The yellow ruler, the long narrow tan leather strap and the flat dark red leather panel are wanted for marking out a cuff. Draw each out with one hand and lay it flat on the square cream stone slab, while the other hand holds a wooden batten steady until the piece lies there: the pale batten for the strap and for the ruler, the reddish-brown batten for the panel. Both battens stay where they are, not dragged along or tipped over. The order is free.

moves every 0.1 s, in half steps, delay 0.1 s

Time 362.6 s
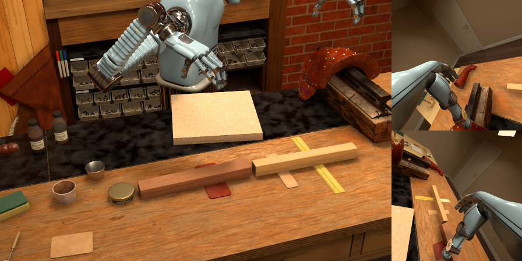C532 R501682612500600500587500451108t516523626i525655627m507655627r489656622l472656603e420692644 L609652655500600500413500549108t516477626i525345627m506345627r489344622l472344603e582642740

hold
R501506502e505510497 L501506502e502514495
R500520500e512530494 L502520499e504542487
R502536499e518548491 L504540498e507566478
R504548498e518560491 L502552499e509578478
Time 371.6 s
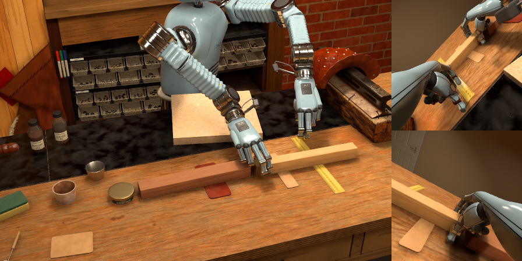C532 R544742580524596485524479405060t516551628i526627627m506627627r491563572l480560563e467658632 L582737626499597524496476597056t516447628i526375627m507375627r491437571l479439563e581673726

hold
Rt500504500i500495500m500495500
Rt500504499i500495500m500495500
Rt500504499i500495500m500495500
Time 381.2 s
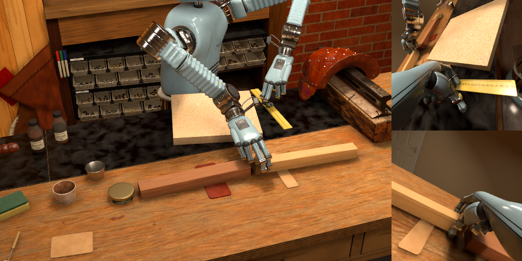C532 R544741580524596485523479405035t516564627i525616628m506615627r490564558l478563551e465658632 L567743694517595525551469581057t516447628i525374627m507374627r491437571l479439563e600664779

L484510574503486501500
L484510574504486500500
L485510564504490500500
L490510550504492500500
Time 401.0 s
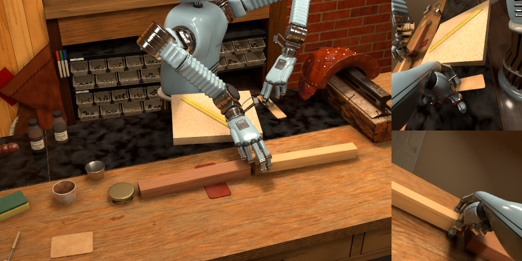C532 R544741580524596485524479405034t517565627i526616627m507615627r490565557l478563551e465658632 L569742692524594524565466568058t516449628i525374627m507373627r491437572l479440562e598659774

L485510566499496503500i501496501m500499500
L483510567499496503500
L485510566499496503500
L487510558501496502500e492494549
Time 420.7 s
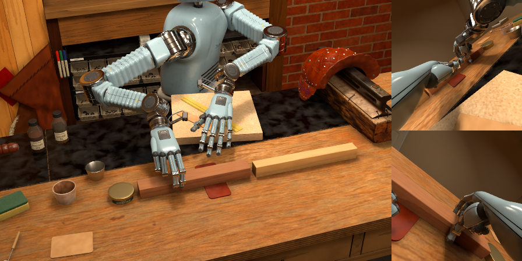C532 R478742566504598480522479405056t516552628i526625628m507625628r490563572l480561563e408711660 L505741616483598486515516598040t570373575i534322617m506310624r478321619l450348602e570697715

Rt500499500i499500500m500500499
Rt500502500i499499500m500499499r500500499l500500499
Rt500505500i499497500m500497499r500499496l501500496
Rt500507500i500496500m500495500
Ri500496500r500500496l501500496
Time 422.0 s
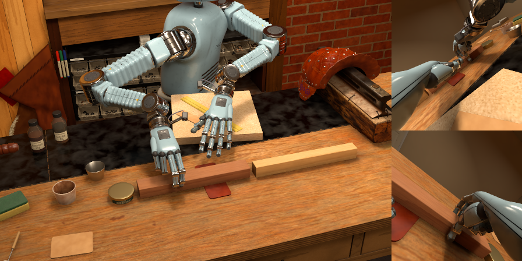C532 R477742566504598480522479405052t516555628i526623628m507623627r490562561l479561553e408711660 L505744616483598486515516598040t570373575i534322617m506310624r478321619l450348602e570696715

L501530502e495492496
L501530502e493494495
Rr499502499 L501526502e493494495
L501516502e496498497
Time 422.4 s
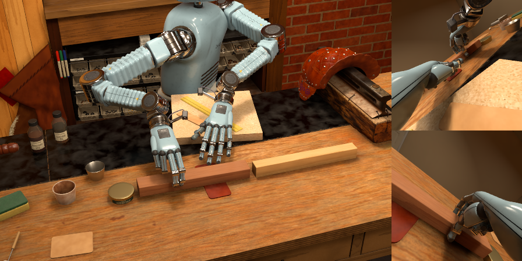C532 R478741566504598480522479405052t516555628i526623628m507623627r491562559l478562551e408710660 L505750616483598486515516598040t570373575i534322617m506310624r478321619l450348602e569695714

L501506502e496500497
hold
Lm499502502
hold
L501506502
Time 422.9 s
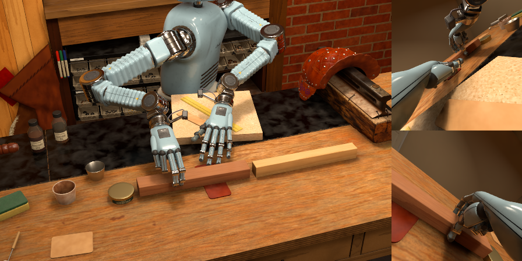C532 R478741566504598480522479405052t516555628i526623628m507623627r490563558l478562551e408710660 L505751616483597485515517597041t570373575i534322617m507309623r478321619l450348602e569695714

L502506504504500500500m499503502
L501498515512500501500m499503503
L503490528521500501500m499504504
L507482539529502499500m499506505
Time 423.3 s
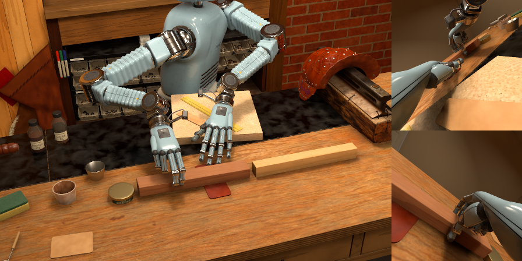C532 R478741566504598480522479405051t516555628i526623628m507623627r490563558l478562551e408710660 L505750618483598489515514598042t570373575i534322617m506306621r477320618l450348602e569690714

L510478546534504496500
L517476545537506492500m499508506r501502501
L525476541535510489500m499509507r500501501
L533480535531516486500m499510508
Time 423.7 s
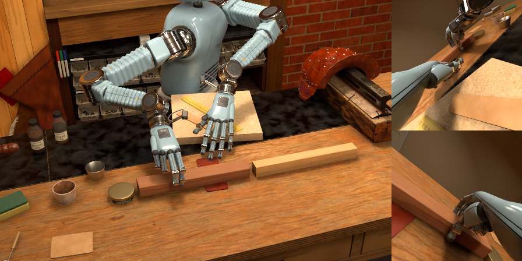C532 R478741566504598480523479405051t516555628i526623628m507623627r490563558l478562551e408710660 L508745627486598511518492598042t570373575i534322617m506306621r478321619l450348602e568671715

L541484528528520484500m499510508
L546490519521524480500m499510507
L549494513514528479500m498510507
R500498500 L550500506510530479500
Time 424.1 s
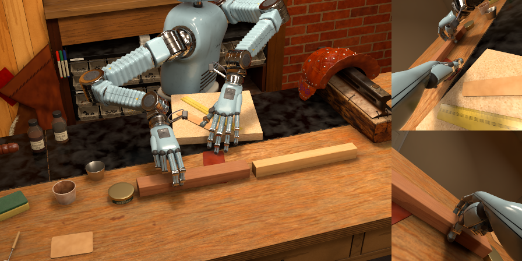C532 R478741566504598480523479405051t516555628i526623628m507623627r490563558l478562551e408710660 L516741632499597525529477593041t570373575i534322617m507309623r478321619l450348602e569670717

L554504499505530479500m498508506
L555506494501528479500
L554508492499528480500
L549510495500524482500m498506505
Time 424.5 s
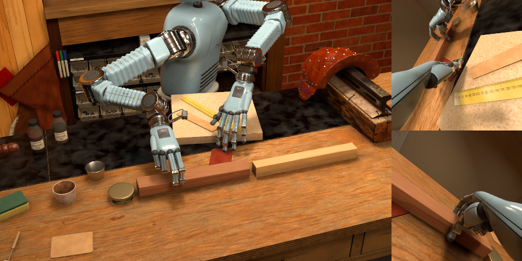C532 R477741566504598480522479405051t516555628i526623628m507623627r490563558l478562551e408710660 L529739631520596521548472583040t570373575i534322617m507312625r478321619l450348602e573675718

L541510497502518486500
L526510498
Lm498507505
L505510502506498495500
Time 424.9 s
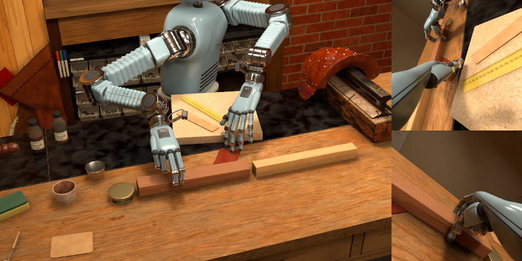C532 R477741566504598480522479405051t516555628i526623628m507623627r490563558l478562551e408710660 L536739630528595516556471578040t570373575i534322617m506311625r478321619l450348602e574677719

Lm498506504
L510508502505500493500
L527506500507506487500m498505504e486492491
L546502497510512479500
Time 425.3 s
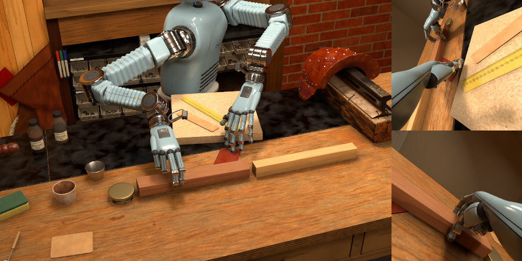C532 R477741566504598480522479405051t516555628i526623628m507623627r490563558l478562551e408710660 L536739630529594515556470577040t570373575i534322617m506311625r478321619l450348602e573676718

L562498493510520475500
L574498491507524474500
L580502493506526477500
L581504496503528480500m500507505
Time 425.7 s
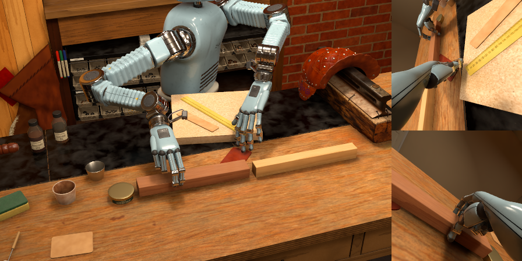C532 R477741566504598480522479405051t516555628i526623628m507623627r490563558l478562551e408710660 L550737627545589511563460567041t570373575i534322617m504309624r477321619l450348602e572677717

L584508497500530487500m501507505
L587512498498528492500m502507505
L587514503498526496500
L586516510500524500500m503506505
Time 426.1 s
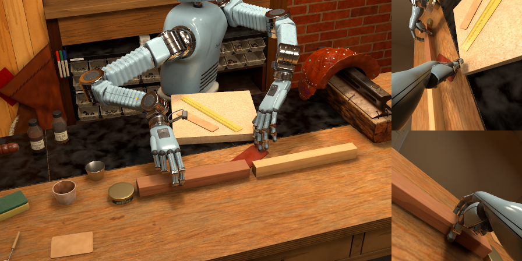C532 R477741566504598480522479405051t516555628i526623628m507623627r490563558l478562551e408710660 L567737626550587496575460553040t570373575i534322617m504310624r477321619l450348602e574683717

L580514524504512500500
L570510540508498498500m503506504
Rt501506500i500495499r500502499 L557504554512484494500m504507505e545482540
L542502564519472493500
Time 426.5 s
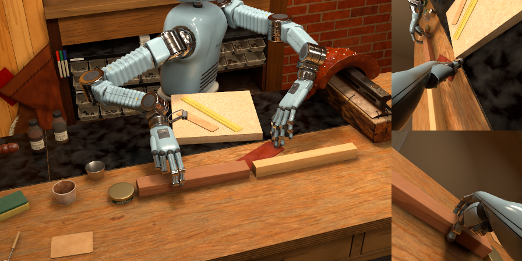C532 R477741566504598480522479405051t516555628i526623628m507623627r490563558l478562551e408710660 L582738631546589494579462548040t570373575i534322617m504310624r477321619l450348602e579684722

L527500565520468492500
L518500561520466492500m504506504
L509500561520466492500
L503500563521466494500
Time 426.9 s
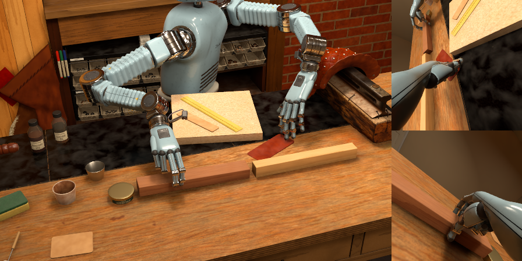C532 R477741566504598480523479405051t516556628i526623628m507623627r490565557l478562551e408710660 L586735645547587515564455562040t570373575i534322617m506310624r477321619l450348602e588677733

L497502569520466494500
L491502574520466494500m503505504e516458539
L486502577521466496500
L482502579521468498500
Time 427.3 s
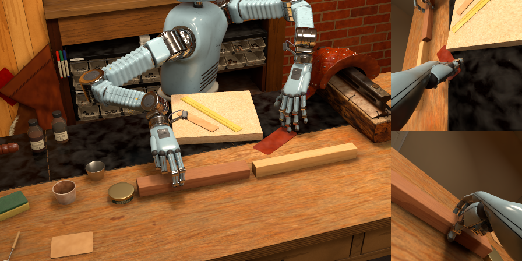C532 R477741566504598480523479405051t516556628i526623628m507623627r490565557l478562551e408710660 L585734657543584532548448570040t570373575i534322617m506311624r477321619l450348602e592671741

L480502580521470498500
L478502579520470499500m504505504
L477504577520470499500
L475504578520470499500m503504504e499468528
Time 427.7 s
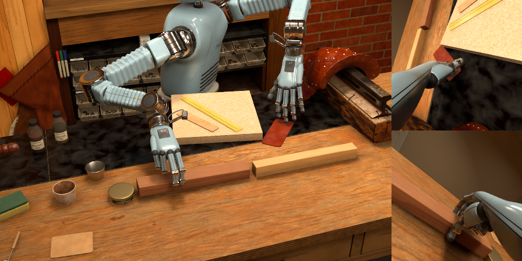C532 R477741566504598480523479405051t516556628i526623628m507623627r490565557l478562551e408710660 L579732676532580550529441576040t570373575i534322617m507311625r477321619l450348602e594662753

L475504578519470502500e496466527
L473504579519472502500e499476530
L472506577519472502500m501505504e499482525
L472506577519472502500e498480526
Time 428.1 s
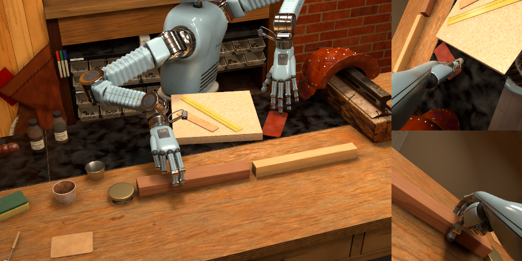C532 R477741566504598480522479405051t516556628i526623628m507623627r490565557l478562551e408710660 L572730691518577561512436576041t570373575i534322617m508310624r477321619l450348602e594656762

L471506580520474503500m500505504
L470506581520474503500
L470506581520472503500
L471502575520474503500
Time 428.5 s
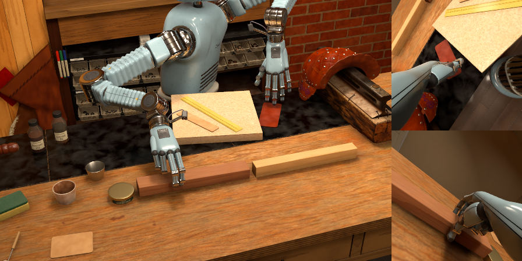C532 R477741566504598480522479405051t516556628i526623628m507623627r490565557l478562551e408710660 L565729707503573568498432573041t570373575i534322617m507310624r477321619l450348602e594651771

L481484555518484504500m500506503
L490462530513492503500
L497452508m499499498
L498458501m499495497e487480500
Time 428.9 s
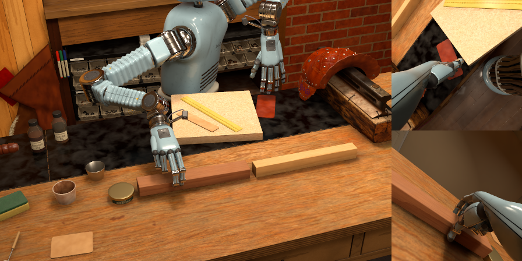C532 R478741566504598480523479405051t516556628i526623628m507623627r490565557l478562551e408710660 L561723717494569572491427568038t570373575i534322617m507316628r477321619l450348602e592648776

L500476500m499495497
R501498502 L501492502503500501500
hold
hold
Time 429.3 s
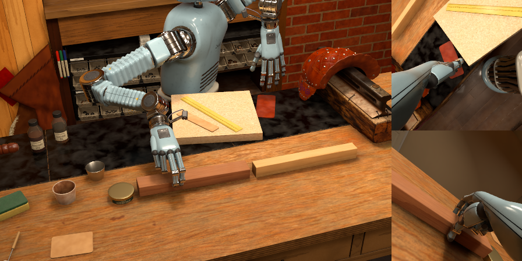C532 R478741566504598480522479405051t516556628i526623628m507623627r490565557l478562551e408710660 L560719717494567574492426567040t570373575i534322617m506311624r477321619l450348602e591646776

hold
Lt506509508i499503502m500501501r500502501
Lt505535530i496511506m500510503r503530513l503509506
Lt483569549i493517508m500522504r510584506l515547512
